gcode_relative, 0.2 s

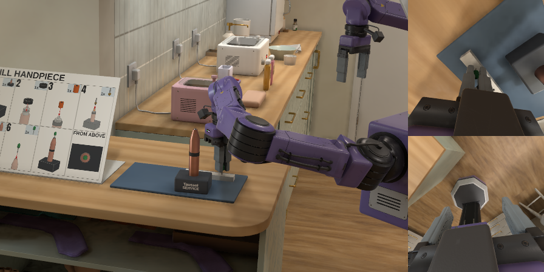R 397 -149 266, 0 0 -100, 0 -100 0, 94. L 494 292 46, 0 0 -100, 24 97 -1, 10. Base. Camera -739 1568 676, 68 -67 -29, -69 -72 4

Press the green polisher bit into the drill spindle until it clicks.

T2 G91 G1 X0.1 Y0.1 Z26.9 A0.0 B0.0 C1.5 S0.0
